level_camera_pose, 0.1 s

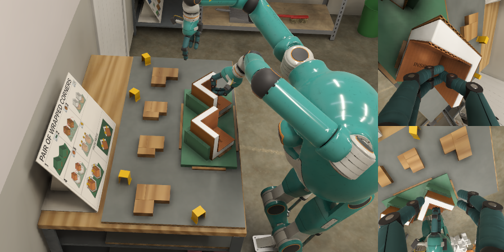R 40 966 1369, 0 100 0, 36 0 93, 63, tips 0 -41 146, 12 39 146, -12 40 147. L 147 1104 1296, -52 82 23, -76 -57 31, 0, tips 0 5 142, 12 -2 145, -12 -2 145. Base. Camera 1228, 3 71 70, 100 -4 0
R510742592500600500536500593063t500500500i500500500m500500500 L537776574448582523424443531000t500500500i500500500m500500500 B500500500

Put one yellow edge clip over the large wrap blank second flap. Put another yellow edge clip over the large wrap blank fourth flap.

R508743592500600499542501591064 L538767573452585522422447534044t500533504i500468503m500468503
